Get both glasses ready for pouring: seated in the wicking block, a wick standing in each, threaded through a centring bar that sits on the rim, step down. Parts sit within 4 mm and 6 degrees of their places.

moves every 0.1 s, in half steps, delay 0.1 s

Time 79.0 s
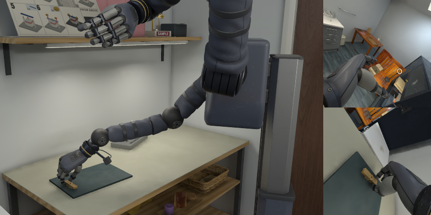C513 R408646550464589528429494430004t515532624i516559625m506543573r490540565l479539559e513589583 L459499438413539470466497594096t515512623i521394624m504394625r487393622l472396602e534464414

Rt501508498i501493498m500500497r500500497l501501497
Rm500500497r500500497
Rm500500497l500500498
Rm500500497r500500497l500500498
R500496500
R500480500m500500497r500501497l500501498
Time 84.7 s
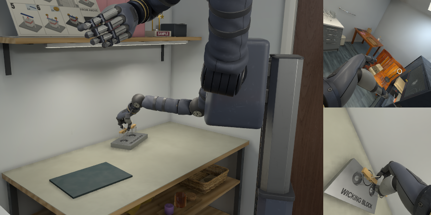C513 R452631679512591541407495537004t516533624i516559625m507545563r490543556l478542551e546587628 L459499438413539470466497594096t515512623i521394624m504394625r487393622l472396602e534464414

hold
Rt500504499i500496499
Rt499500500i500499500
Rt500498500i500501500
Rt500497500i500503500
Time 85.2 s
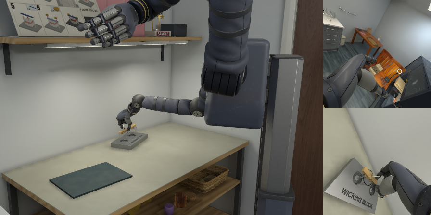C513 R452631679512591541407495537006t516532624i516560625m507545563r490543556l478542551e546587628 L459499438413539470466497594096t515512623i521394624m504394625r487393622l472396602e534464414

R500500500t500496500i500504500
Rt500492500i500509500m500500502r500499502l500499501
Rt499485500i499516500m500500504r500500504l501497503
Rt499482500i499519500m500499504r500499505l501498506
Rm500500506r500497505l500499504
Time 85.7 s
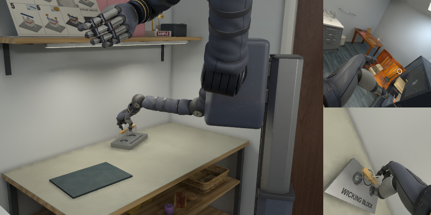C513 R452631679512591541407495537024t515520624i515574625m507545566r490543559l478540553e546587628 L459499438413539470466497594096t515512623i521394624m504394625r487393622l472396602e534464414

Rm500500506r500497504l500500502
Rm500500506r500498503l500500502
Rm500499504r500500502
Rr500500502
Rl500500502
R500492500r500501502
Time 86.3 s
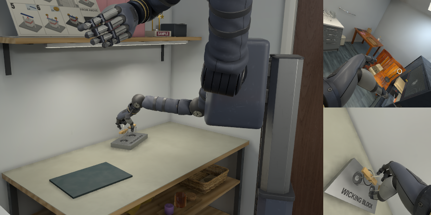C513 R452631679512591541407495537039t515509624i515584625m507543574r490540564l478540557e546587628 L459499438413539470466497594096t515512623i521394624m504394625r487393622l472396602e534464414

R500476500
R500456500
R500436500l501499501
R511422499
R527416495e526480529
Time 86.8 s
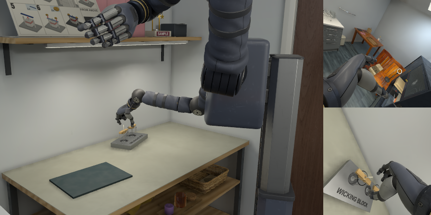C513 R452622679511591541407495537039t515509624i515584625m507543574r490541566l478539559e546586630 L459499438413539470466497594096t515512623i521394624m504394625r487393622l472396602e534464414

R545426490
R557444488
R555464489
R543478491
R527490495
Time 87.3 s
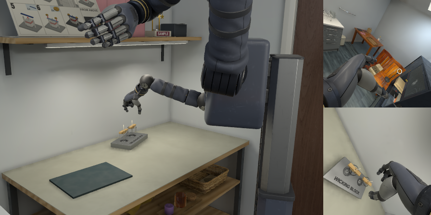C513 R464605677511590541407495537039t515509624i515584625m507543574r490541566l479539560e557582637 L459499438413538470466497594096t515512623i521394624m504394625r487393622l472396602e534464414

R511496499
hold
hold
hold
hold
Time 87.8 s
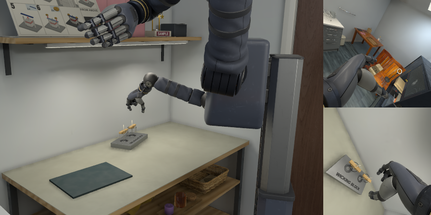C513 R467603676512591541407495537039t515509624i515584625m507543574r490541566l479539560e560582637 L459499438413539470466497594096t515512623i521394624m504394625r487393622l472396602e534464414

hold
hold
hold
hold
hold
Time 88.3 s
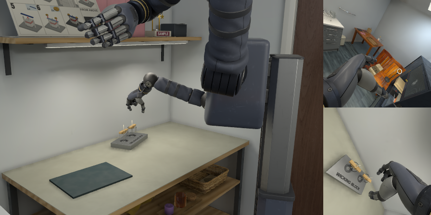C513 R467603676512591541407495537039t515509624i515584625m507543574r490541566l479539560e560582637 L459499438413539470466497594096t515512623i521394624m504394625r487393622l472396602e534464414

hold
hold
hold
hold
hold
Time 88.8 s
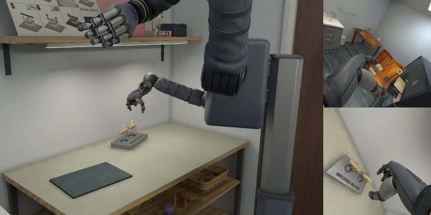C513 R467603676512591541407495537039t515509624i515584625m507543574r490541566l479539560e560582637 L459499438413539470466497594096t515512623i521394624m504394625r487393622l472396602e534464414

done
